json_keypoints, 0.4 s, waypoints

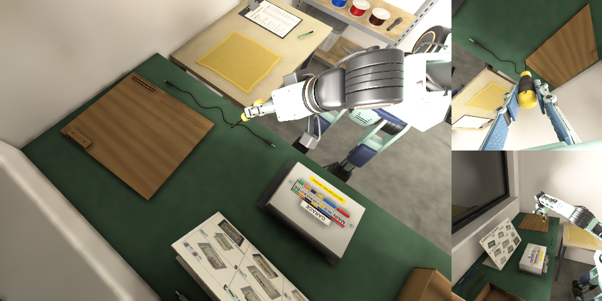R 557 -296 308, -9 -55 -83, 91 -38 16, 31. Base. Camera 878 -175 755, -36 -23 -91, -63 78 6
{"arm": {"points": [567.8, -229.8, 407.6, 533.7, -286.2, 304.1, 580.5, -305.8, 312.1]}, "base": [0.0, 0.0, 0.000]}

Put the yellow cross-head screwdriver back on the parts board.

{"arm": {"points": [557.0, -275.1, 369.6, 543.2, -358.6, 283.9, 564.2, -357.0, 281.6]}, "base": [0.2, -0.1, 0.000]}
